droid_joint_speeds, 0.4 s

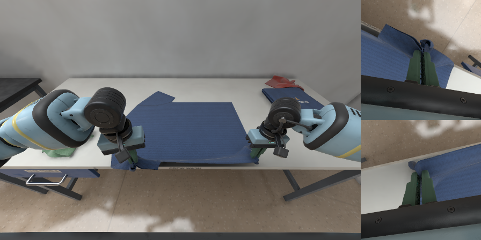R joints 97 60 -77 114 -96 93 -127, 435 -295 872, -9 0 -100, 0 100 0, 6. L joints 101 42 -72 124 89 -102 94, 387 158 932, -9 -2 -100, -23 97 0, 4. Torso joints 410. Base. Head 0 46. Camera 193 0 1317, 70 0 -72, 0 -100 0

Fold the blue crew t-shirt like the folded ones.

[0.09, -0.17, 0.02, -0.33, 0.15, 0.16, -0.15, 0.94, 0.34, -0.15, -0.14, -0.54, 0.21, -0.03, -0.57, 0.99, -0.001, 0.000, 0.000, 0.000, 0.00, 0.00]
